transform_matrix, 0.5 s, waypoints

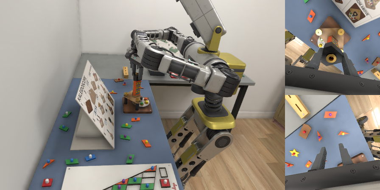R 340 -396 151, 0 0 -100, -94 34 0, 34. L 353 -141 201, 1 0 -100, 50 -86 1, 48. Base. Camera 489 899 675, -15 -86 -49, -99 12 9
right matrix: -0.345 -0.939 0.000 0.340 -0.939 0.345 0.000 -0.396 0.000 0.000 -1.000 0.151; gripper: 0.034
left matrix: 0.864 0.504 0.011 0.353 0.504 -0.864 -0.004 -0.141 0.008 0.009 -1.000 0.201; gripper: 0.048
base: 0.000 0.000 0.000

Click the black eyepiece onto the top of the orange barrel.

right matrix: -0.347 -0.938 -0.001 0.340 -0.938 0.347 -0.002 -0.396 0.002 0.000 -1.000 0.151
left matrix: 0.864 0.504 0.005 0.353 0.504 -0.864 0.001 -0.144 0.005 0.002 -1.000 0.198; gripper: 0.038
